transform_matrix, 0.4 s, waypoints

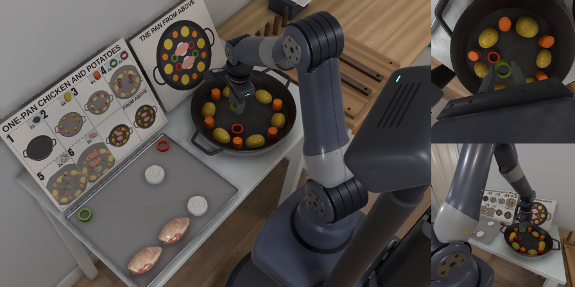R 466 -138 959, 0 1 -100, 92 -40 0, 35. Base. Camera -67 578 2072, 36 -43 -83, -75 -66 1
matrix: 0.397 0.918 0.001 0.466 0.918 -0.397 0.012 -0.138 0.011 -0.004 -1.000 0.959; gripper: 0.035
base: 0.000 0.000 0.000

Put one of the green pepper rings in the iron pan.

matrix: 0.396 0.918 0.000 0.445 0.918 -0.396 0.006 -0.224 0.005 -0.003 -1.000 0.930; gripper: 0.032
